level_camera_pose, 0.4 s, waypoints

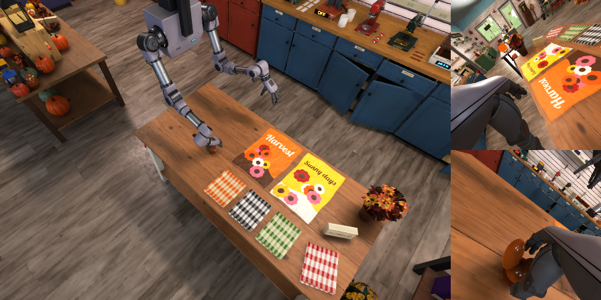R -87 1438 998, -1 100 0, 74 0 67, 66, tips 15 6 125, 24 86 125, 5 89 125, -15 89 122, -37 89 109. L 301 1214 1250, 0 100 0, -72 0 69, 96, tips 15 12 123, 26 -105 124, 5 -106 125, -16 -106 122, -40 -102 103. Base. Camera 1494, 0 83 56, 100 0 0
R478860499499600500574500567066t500500500i500500500m500500500r500500500l500500500 L575804562500600500428500569096t500500500i500500500m500500500r500500500l500500500 B500500500

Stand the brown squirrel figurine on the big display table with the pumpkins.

R478866499499600500574501567068t500499499i500501500l501499500
